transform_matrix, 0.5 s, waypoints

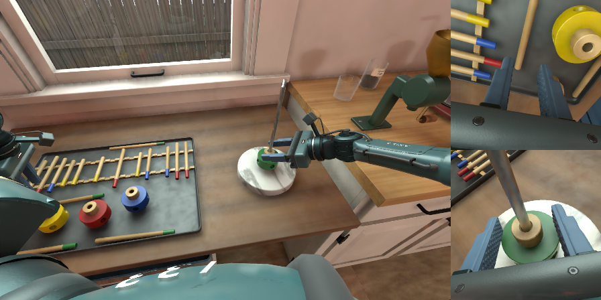R 570 62 106, 9 88 -46, 99 -10 0, 56. L 223 610 109, -6 9 -99, -83 -56 0, 27. Base. Head 21 45. Camera 105 29 554, 66 25 -71, 36 -93 0
right matrix: 0.046 0.995 0.093 0.570 0.462 -0.104 0.881 0.062 0.886 0.003 -0.464 0.106; gripper: 0.056
left matrix: 0.556 -0.829 -0.062 0.223 -0.825 -0.559 0.086 0.610 -0.106 0.004 -0.994 0.109; gripper: 0.027
base: 0.000 0.000 0.000
head: 0.364 0.786

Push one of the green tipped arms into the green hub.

right matrix: 0.046 0.995 0.093 0.571 0.462 -0.104 0.881 0.062 0.886 0.002 -0.464 0.106
left matrix: 0.557 -0.828 -0.065 0.215 -0.822 -0.561 0.097 0.622 -0.117 0.000 -0.993 0.092
head: 0.361 0.785
